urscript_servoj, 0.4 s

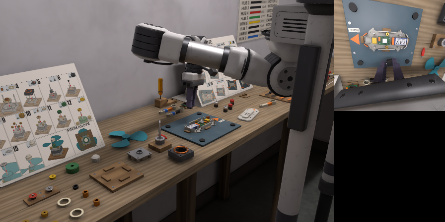R joints -43 103 95 121 81 90 87, 626 -83 86, -5 17 -98, -28 94 18, 18. Torso joints 610. Base. Camera -121 801 504, 66 -66 -36, -71 -70 0
servoj([-0.7554, 1.7916, 1.6544, 2.1152, 1.4178, 1.5673, 1.5190])
rq_move(213)
set_torso([0.610])
set_base([0.000, 0.000, 0.0000])

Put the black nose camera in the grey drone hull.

servoj([-0.5704, 1.7810, 1.6932, 2.2046, 1.4604, 1.5697, 1.5186])
rq_move(227)
